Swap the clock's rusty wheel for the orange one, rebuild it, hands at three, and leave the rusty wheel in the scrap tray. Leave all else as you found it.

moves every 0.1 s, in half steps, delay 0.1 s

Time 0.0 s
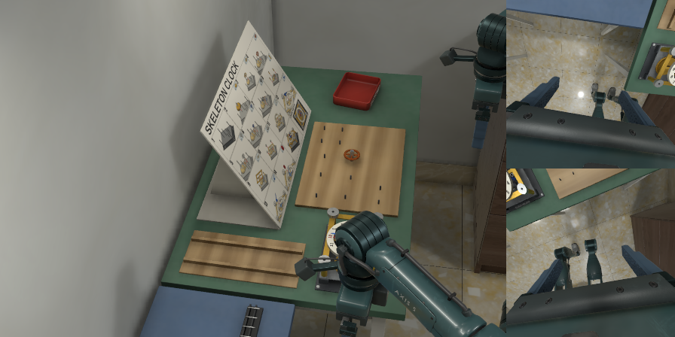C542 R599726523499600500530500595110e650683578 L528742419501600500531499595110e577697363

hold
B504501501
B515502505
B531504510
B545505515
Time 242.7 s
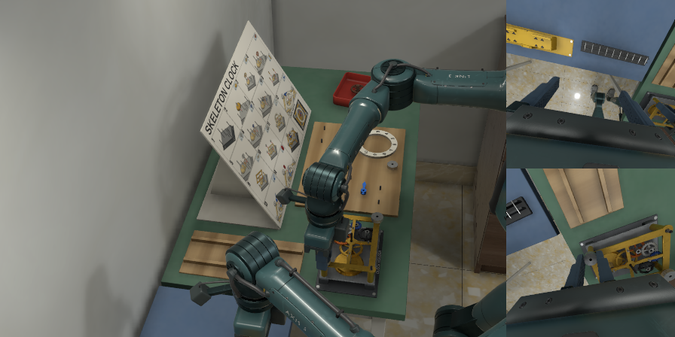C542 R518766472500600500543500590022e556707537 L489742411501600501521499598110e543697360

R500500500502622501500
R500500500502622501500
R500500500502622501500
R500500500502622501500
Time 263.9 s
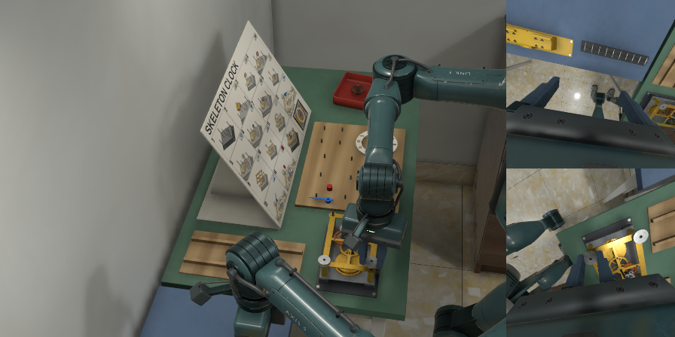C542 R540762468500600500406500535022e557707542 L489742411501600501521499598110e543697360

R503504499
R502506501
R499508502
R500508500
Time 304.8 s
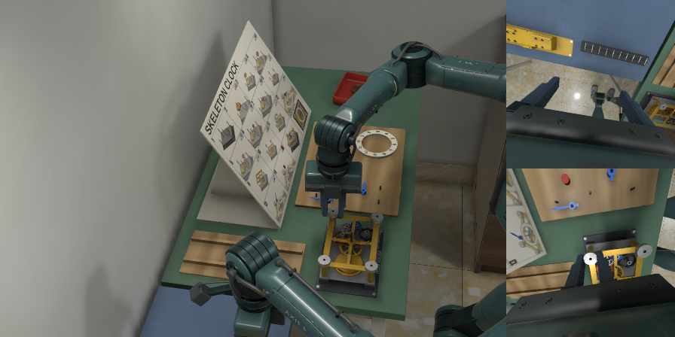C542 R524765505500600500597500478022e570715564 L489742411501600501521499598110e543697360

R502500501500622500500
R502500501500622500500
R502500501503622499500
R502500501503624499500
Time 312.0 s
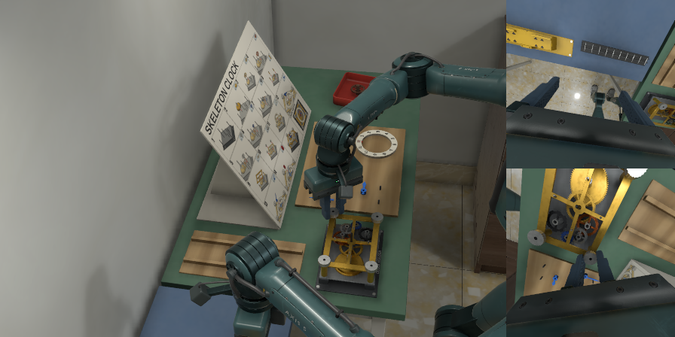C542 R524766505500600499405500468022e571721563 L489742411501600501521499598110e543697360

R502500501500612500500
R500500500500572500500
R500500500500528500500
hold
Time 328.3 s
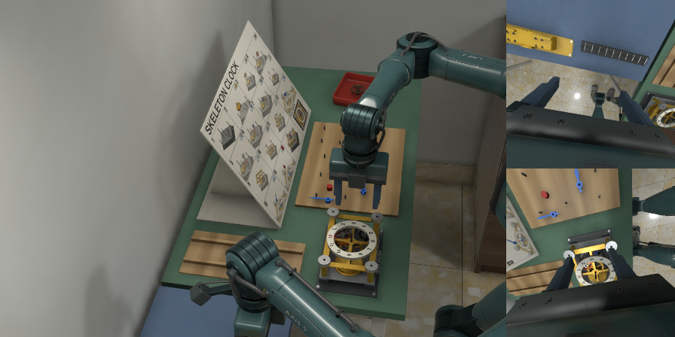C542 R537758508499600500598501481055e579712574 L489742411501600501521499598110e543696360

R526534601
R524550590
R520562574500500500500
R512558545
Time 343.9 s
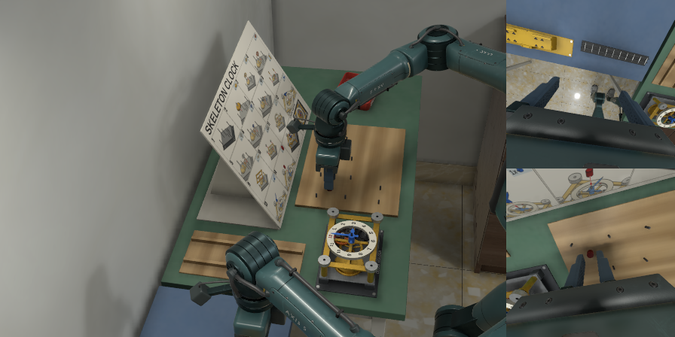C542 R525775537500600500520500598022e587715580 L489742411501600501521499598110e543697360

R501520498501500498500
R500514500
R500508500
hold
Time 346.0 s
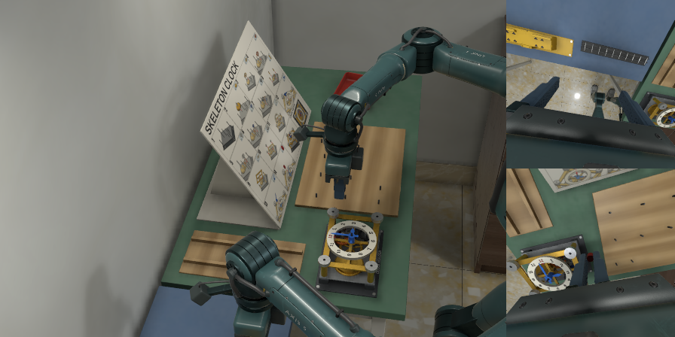C542 R529759511500600500520499598012e576710572 L489742411501600501521499598110e543697360

R511472410
R511476418
R510492428
R508508441
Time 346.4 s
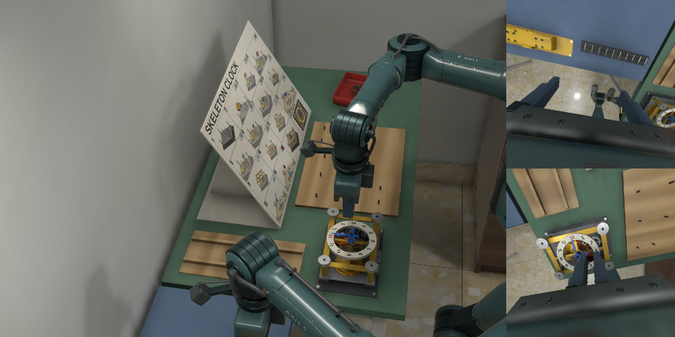C542 R531754493500600501520499598012e567707560 L489742411501600501521499598110e543697360

R505522465
R501526487
R499518497499500502500
hold
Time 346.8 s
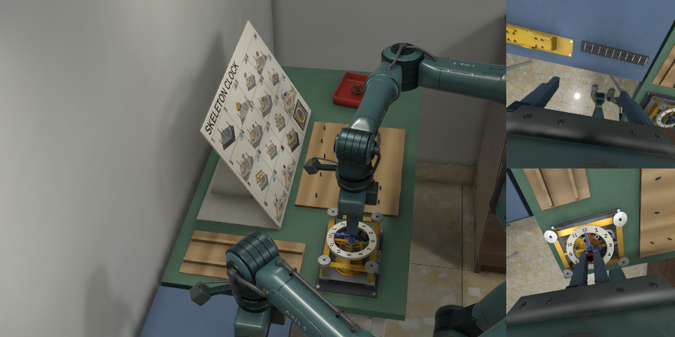C542 R532758486500600500520500598012e563709555 L489742411501600501521499598110e543697360

hold
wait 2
R500502500
R500504500
R500508500
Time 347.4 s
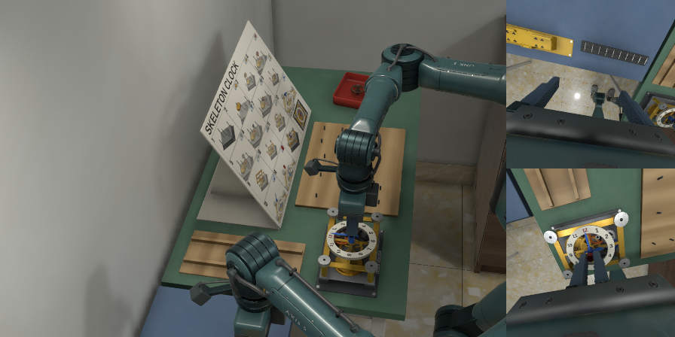C542 R532758486500600500520500598012e563709555 L489742411501600501521499598110e543697360

R500508500
R500508500
R499508502
R499510502
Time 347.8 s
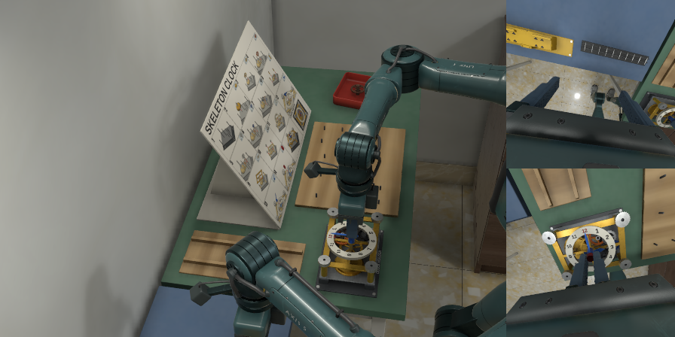C542 R532760486500600500520500598012e563710555 L489742411501600501521499598110e543697360

R500508500
hold
R500500500
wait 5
R500506500
R500512500
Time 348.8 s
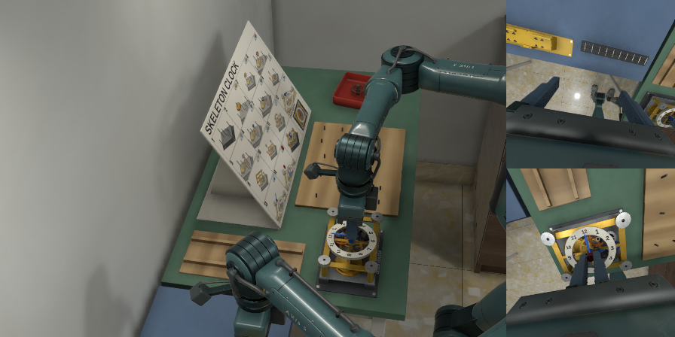C542 R532761486500600500520500598012e563711555 L489742411501600501521499598110e543697360

R502516501
R502520501
R502522501
R502524501
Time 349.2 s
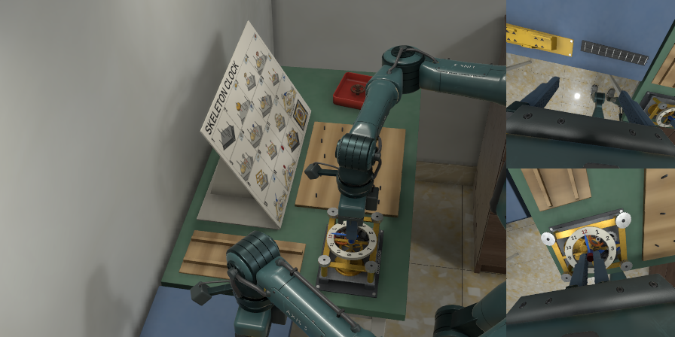C542 R532761486499600500520500598012e564711555 L489742411501600501521499598110e543697360

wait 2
R502514501
R502506501
R502502501
R502498501
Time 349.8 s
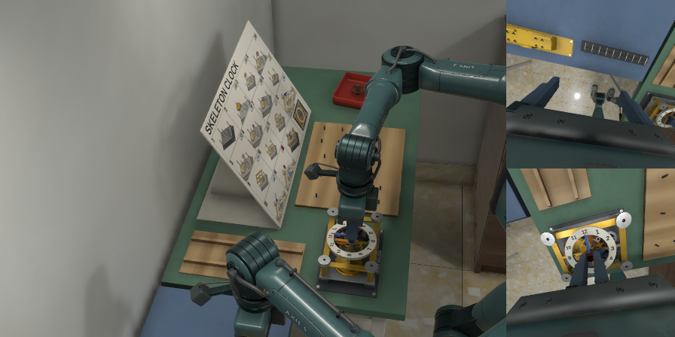C542 R532761486500600500520500598012e564711555 L489742411501600501521499598110e543697360

hold
hold
R500500500
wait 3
R500500500500500500512
hold
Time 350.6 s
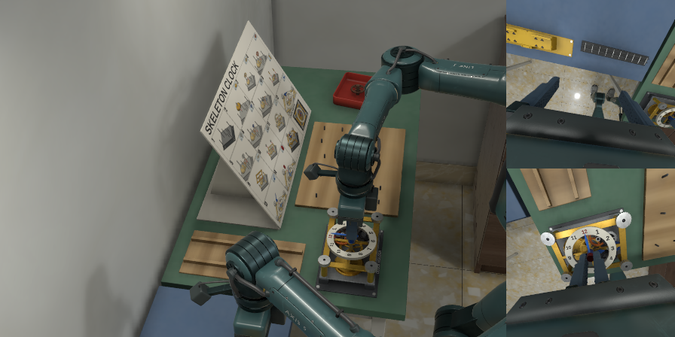C542 R532761486500600500520500598012e563711555 L489742411501600501521499598110e543697360

hold
hold
R500490500500500500540
R502468501500500500540
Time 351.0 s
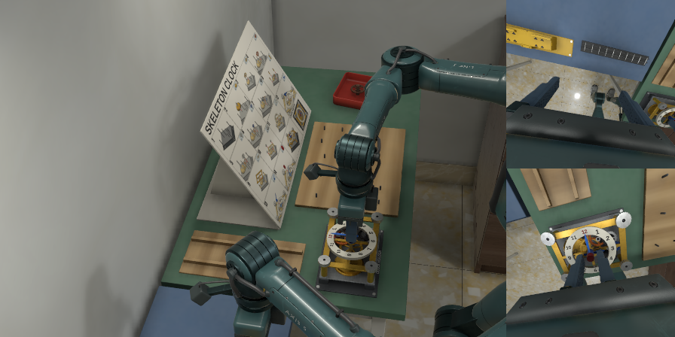C542 R532760486500600500520500598032e563710555 L489742411501600501521499598110e543697360

R507442500500500500540
R519420500500500500540
R533410500500500500540e503446507 Le500502500
R546410498500500500540e508432510
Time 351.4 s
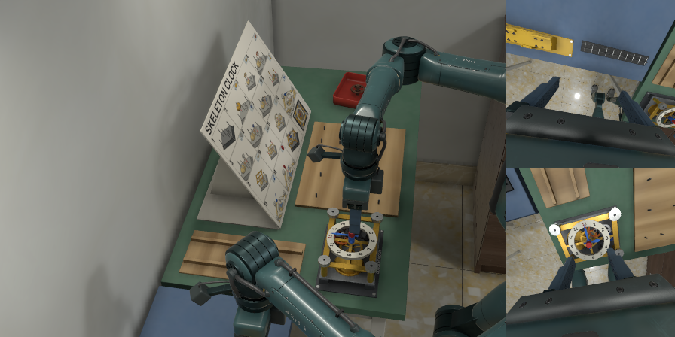C542 R536745486500600500520500598068e564702556 L489742411501600501521499598110e543697360

R549422497e511434509
R539438498e511440505
R526460500e511452505
R513482499e506474501
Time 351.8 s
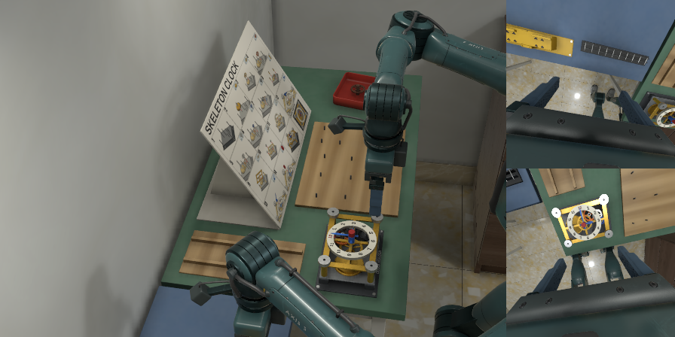C542 R544732486500600500520500598099e565692557 L489742411501600501521499598110e543697360

hold
hold
hold
hold
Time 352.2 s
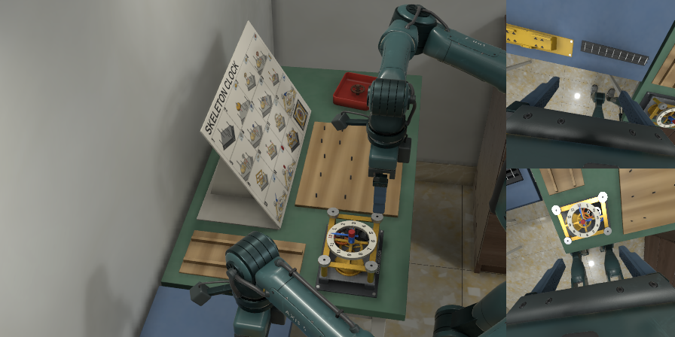C542 R545731486500600500520500598099e566688557 L489742411501600501521499598110e543697360

hold
hold
hold
hold
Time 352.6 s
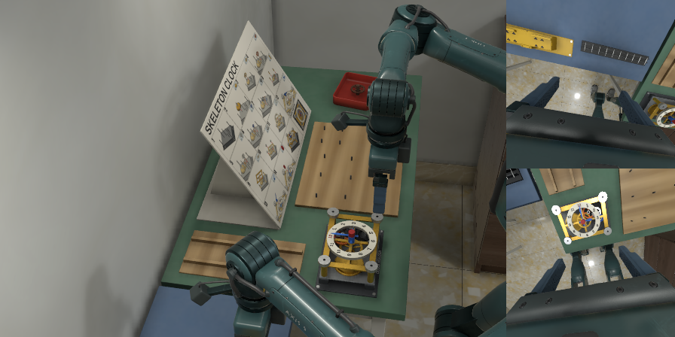C542 R545731486500600500520500598099e566688557 L489742411501600501521499598110e543697360

hold
hold
hold
hold
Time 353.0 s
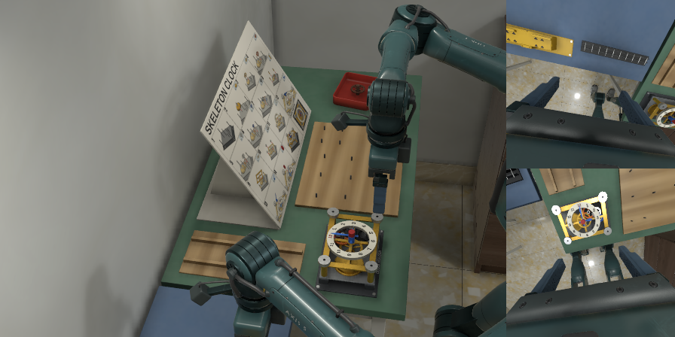C542 R545731486500600500520500598099e566688557 L489742411501600501521499598110e543697360

done
